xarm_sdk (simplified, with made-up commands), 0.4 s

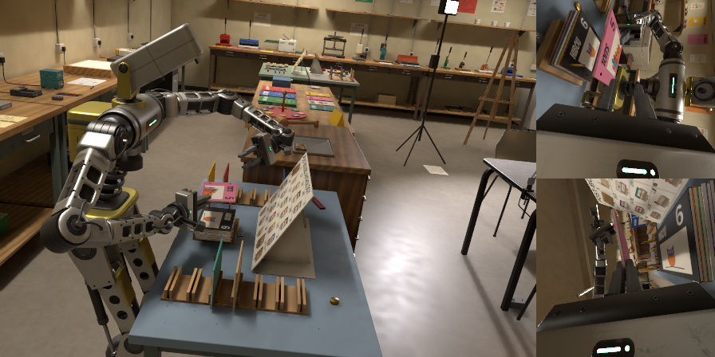R 305 -65 160, 47 88 1, 5 -1 -100, 4. L 398 124 238, -65 -70 -29, -38 -3 92, 30. Base. Camera 512 -1387 742, -1 94 -35, 99 5 10
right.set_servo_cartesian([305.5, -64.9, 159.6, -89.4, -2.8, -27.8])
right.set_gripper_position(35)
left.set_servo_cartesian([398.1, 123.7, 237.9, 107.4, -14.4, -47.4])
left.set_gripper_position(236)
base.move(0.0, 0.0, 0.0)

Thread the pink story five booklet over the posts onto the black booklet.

right.set_servo_cartesian([300.8, -77.0, 129.2, -89.7, -0.1, -32.0])
right.set_gripper_position(4)
left.set_servo_cartesian([398.0, 123.6, 237.7, 107.3, -14.3, -47.4])
